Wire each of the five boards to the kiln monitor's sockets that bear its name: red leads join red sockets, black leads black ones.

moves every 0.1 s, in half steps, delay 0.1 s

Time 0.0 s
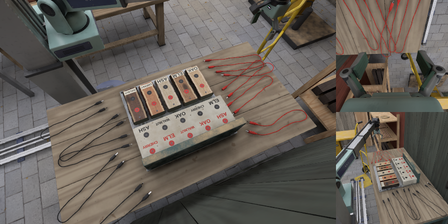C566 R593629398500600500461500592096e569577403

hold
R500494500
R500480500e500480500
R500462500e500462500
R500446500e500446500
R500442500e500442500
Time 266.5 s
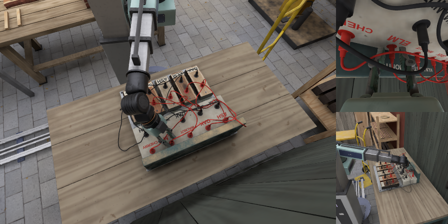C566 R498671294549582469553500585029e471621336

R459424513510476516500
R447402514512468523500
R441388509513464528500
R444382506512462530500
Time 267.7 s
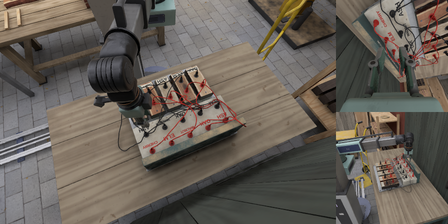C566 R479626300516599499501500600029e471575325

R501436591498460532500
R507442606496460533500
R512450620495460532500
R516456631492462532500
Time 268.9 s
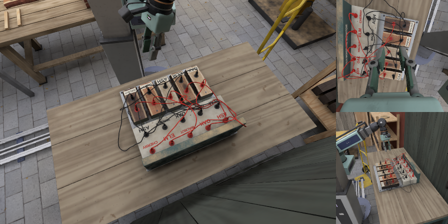C566 R482603347471593479441500581029e494560381

R500498500499496502500
hold
hold
hold
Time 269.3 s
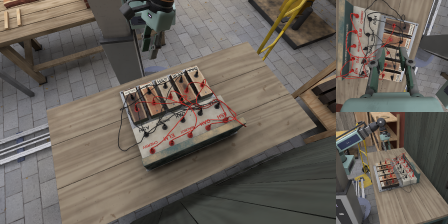C566 R482602347471593477439500579029e495560382

hold
hold
hold
hold
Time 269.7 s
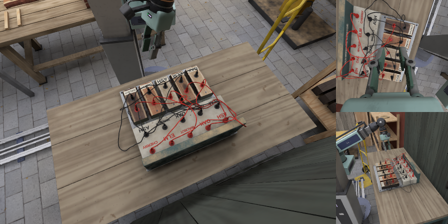C566 R482602347471593477439500579029e495560382

hold
hold
hold
hold
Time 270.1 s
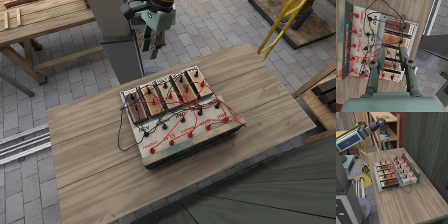C566 R482602347471593477439500579029e495560382

done
